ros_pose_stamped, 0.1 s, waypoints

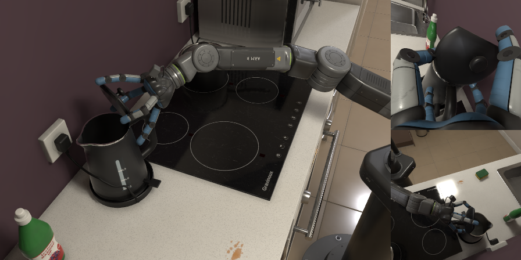R 825 -241 245, 95 20 -26, 10 -94 -33, 82, tips 0 -48 146, 95 0 142, -1 50 146, -95 0 142. Camera 886 515 881, -23 -68 -69, -93 35 -4
pose: {position: {x: 0.8246, y: -0.2407, z: 0.2450}, orientation: {x: -0.792, y: 0.059, z: -0.584, w: 0.167}}
gripper: {position: 0.0824}
thumb: {thumb_x: 0.0000, thumb_y: -0.0481, thumb_z: 0.1459}
index: {index_x: 0.0948, index_y: 0.0000, index_z: 0.1424}
middle: {middle_x: -0.0010, middle_y: 0.0503, middle_z: 0.1463}
ring: {ring_x: -0.0952, ring_y: -0.0002, ring_z: 0.1425}

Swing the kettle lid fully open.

pose: {position: {x: 0.8195, y: -0.2430, z: 0.2510}, orientation: {x: -0.780, y: 0.052, z: -0.593, w: 0.195}}
gripper: {position: 0.0683}
thumb: {thumb_x: 0.0000, thumb_y: -0.0384, thumb_z: 0.1448}
index: {index_x: 0.0906, index_y: 0.0000, index_z: 0.1447}
middle: {middle_x: 0.0011, middle_y: 0.0288, middle_z: 0.1423}
ring: {ring_x: -0.0902, ring_y: -0.0002, ring_z: 0.1448}
